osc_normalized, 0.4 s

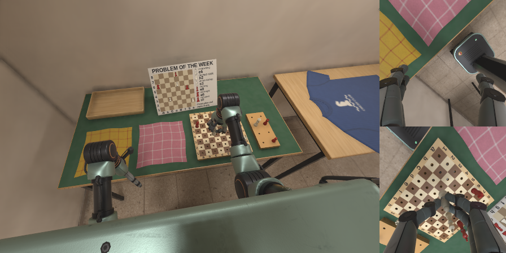R 515 -207 144, 7 5 -100, 70 71 8, 5, tips 0 -10 145, 12 12 146, -12 11 146. L 345 232 158, 0 0 -100, -72 -70 0, 126, tips 0 75 145, 12 -74 147, -12 -74 147. Base. Head -9 57. Camera 121 -10 829, 53 -8 -84, -15 -99 0

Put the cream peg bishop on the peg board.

[-0.003, -0.004, -0.278, -0.008, -0.004, -0.006, 1.00, 0.000, 0.000, 0.000, 0.000, 0.000, 0.000, 0.000, 0.000, 0.000, 0.001, -0.002, 0.000, 0.000, 0.000, 0.000, -1.00, 0.000, 0.000, 0.000, 0.000, 0.000, 0.000, 0.000, 0.000, 0.000, 0.000, 0.000, 0.000, 0.000, 0.000]
